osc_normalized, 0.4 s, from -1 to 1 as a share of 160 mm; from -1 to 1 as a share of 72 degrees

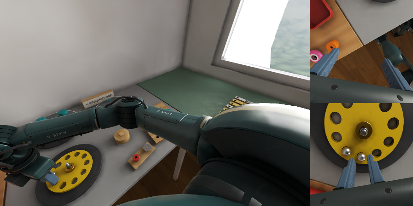R 437 111 52, 1 1 -100, -80 -60 -1, 24. L 300 240 185, 0 0 -100, -69 -72 1, 88. Base. Head -41 38. Camera 95 -56 489, 60 -52 -61, -65 -76 0

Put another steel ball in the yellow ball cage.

[-0.036, -0.297, 0.199, 0.000, 0.000, 0.000, 0.45, 0.000, 0.000, 0.000, 0.000, 0.000, 0.000, -0.61, 0.000, 0.000, 0.000, 0.000, 0.000]
